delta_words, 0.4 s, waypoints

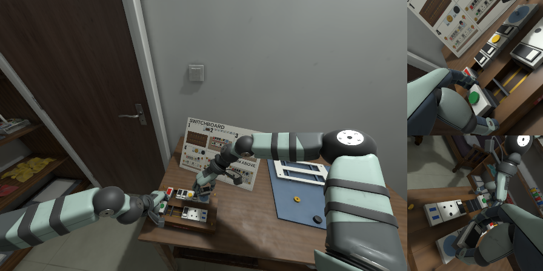R 5 511 318, 0 100 0, -96 0 -26, 39, tips 12 13 104, 20 64 105, 5 63 105, -8 36 47. L -171 574 279, 4 100 -1, -19 0 -98, 61, tips 13 -3 104, 20 -77 105, 5 -76 105, -8 -33 54. Base. Camera 1413, 0 59 81, 100 0 0

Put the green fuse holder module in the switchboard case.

R right 0 tipaway 0 close 14t502515497i499494499m500493498r500499500 L up 19 tipaway 1 close 1t500498500i500500500m500501500r500500501 B500500500
